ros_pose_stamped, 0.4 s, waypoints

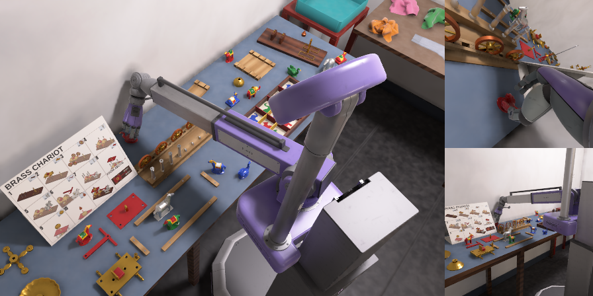R 710 329 64, 15 24 -96, -85 53 0, 40, tips 15 20 122, 24 75 123, 6 75 123, -9 32 78, -18 32 70. Base. Camera -303 625 1405, 45 -35 -82, -55 -83 5
pose: {position: {x: 0.7101, y: 0.3293, z: 0.0643}, orientation: {x: -0.481, y: 0.865, z: 0.070, w: 0.124}}
gripper: {position: 0.0400}
thumb: {thumb_x: 0.0150, thumb_y: 0.0200, thumb_z: 0.1218}
index: {index_x: 0.0235, index_y: 0.0753, index_z: 0.1231}
middle: {middle_x: 0.0060, middle_y: 0.0747, middle_z: 0.1230}
ring: {ring_x: -0.0086, ring_y: 0.0317, ring_z: 0.0785}
little: {little_x: -0.0178, little_y: 0.0319, little_z: 0.0698}
base: {forward: 0.0000, left: 0.0000, turn_left: 0.000}

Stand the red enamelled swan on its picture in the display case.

pose: {position: {x: 0.7100, y: 0.3291, z: 0.0444}, orientation: {x: -0.481, y: 0.865, z: 0.070, w: 0.125}}
gripper: {position: 0.0401}
thumb: {thumb_x: 0.0155, thumb_y: 0.0201, thumb_z: 0.1218}
index: {index_x: 0.0235, index_y: 0.0754, index_z: 0.1231}
middle: {middle_x: 0.0060, middle_y: 0.0748, middle_z: 0.1229}
ring: {ring_x: -0.0086, ring_y: 0.0314, ring_z: 0.0774}
little: {little_x: -0.0175, little_y: 0.0325, little_z: 0.0706}
base: {forward: -0.0001, left: 0.0006, turn_left: 0.000}
